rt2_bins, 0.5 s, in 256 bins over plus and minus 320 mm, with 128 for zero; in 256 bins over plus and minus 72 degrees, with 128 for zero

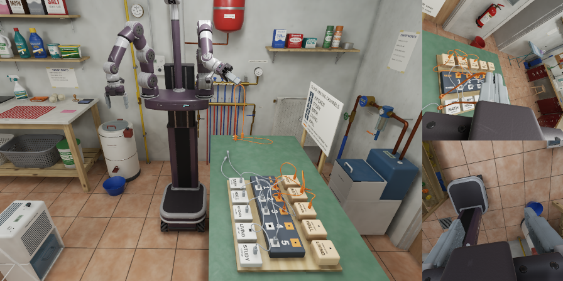R 285 -325 318, 0 0 -100, 0 -100 0, 94. L 451 367 515, 64 68 -35, 71 -36 61, 1. Base. Camera 1618 232 823, -88 0 -48, 0 100 1

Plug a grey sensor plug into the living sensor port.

0 128 128 128 128 128 128 0 128 128 128 128 128 128 255 128 128 128
